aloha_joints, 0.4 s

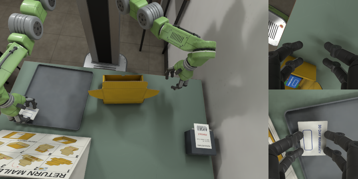R joints 3 33 40 27 44 -124 -129, 653 -225 49, 0 1 -100, -98 18 0, 38, tips 19 -26 146, 18 28 146, -18 28 146, -18 -29 146. L joints 41 1 89 19 126 150 -69, 442 473 124, 2 -14 -99, 86 51 -6, 39, tips 18 28 147, 18 -28 147, -18 -28 147, -18 28 146. Torso joints 673. Base. Camera 825 229 808, -41 6 -91, -7 99 10
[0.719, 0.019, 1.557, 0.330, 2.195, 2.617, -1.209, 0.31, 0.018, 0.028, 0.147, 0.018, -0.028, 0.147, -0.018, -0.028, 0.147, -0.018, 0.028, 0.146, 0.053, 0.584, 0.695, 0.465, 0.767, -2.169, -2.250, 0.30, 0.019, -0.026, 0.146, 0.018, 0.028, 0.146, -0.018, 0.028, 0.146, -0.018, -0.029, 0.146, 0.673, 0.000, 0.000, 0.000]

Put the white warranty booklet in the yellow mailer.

[0.721, 0.018, 1.558, 0.331, 2.196, 2.617, -1.210, 0.32, 0.018, 0.028, 0.147, 0.018, -0.028, 0.147, -0.018, -0.028, 0.147, -0.018, 0.028, 0.146, 0.036, 0.541, 0.778, 0.464, 0.805, -2.232, -2.206, 0.18, 0.019, -0.015, 0.143, 0.018, 0.010, 0.141, -0.018, 0.009, 0.140, -0.018, -0.010, 0.140, 0.673, 0.000, 0.000, 0.000]
